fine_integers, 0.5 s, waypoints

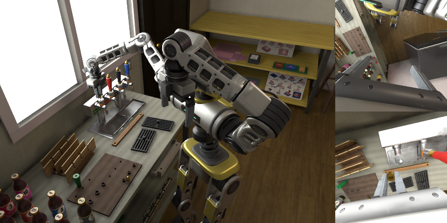R 260 -637 292, 1 0 -100, -85 -53 -1, 19. L 280 136 643, 0 0 -100, 0 100 0, 110. Base. Camera 665 661 1124, -45 -67 -59, -82 57 -1
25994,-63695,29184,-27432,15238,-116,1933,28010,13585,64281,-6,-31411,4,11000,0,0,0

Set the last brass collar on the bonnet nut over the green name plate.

24331,-67574,29366,-27498,15118,-116,3,28011,13591,64282,-4,-31413,-2,11000,-1,0,1
